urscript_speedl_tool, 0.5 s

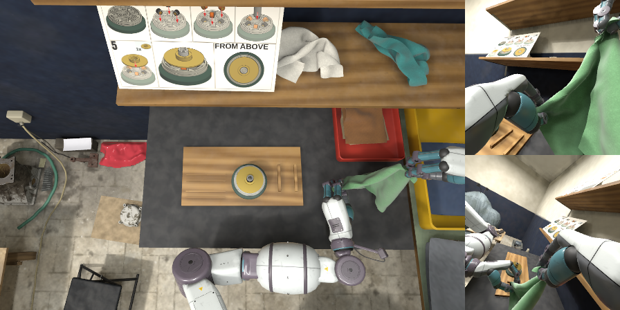R 464 816 172, -47 88 4, -83 -46 30, 0, tips 21 50 152, 30 68 154, 6 67 153. L 342 1030 170, 30 55 78, 60 53 -61, 0, tips 23 -52 150, 30 -70 153, 6 -67 152. Base. Camera 1209, 0 97 26, 100 0 0

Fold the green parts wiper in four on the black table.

speedl(in_tool([0.025, -0.079, -0.005, 0.03, -0.02, 0.07]), a=5) # right
rq_move(255) # right
set_thumb([0.000, 0.000, 0.000]) # right
set_index([0.000, 0.000, 0.000]) # right
set_middle([0.000, 0.000, 0.000]) # right
speedl(in_tool([-0.001, 0.005, -0.050, -0.12, -0.22, 0.36]), a=5) # left
rq_move(255) # left
set_thumb([0.000, 0.000, 0.000]) # left
set_index([0.000, 0.000, 0.000]) # left
set_middle([0.000, 0.000, 0.000]) # left
set_base([0.000, 0.000, 0.000])
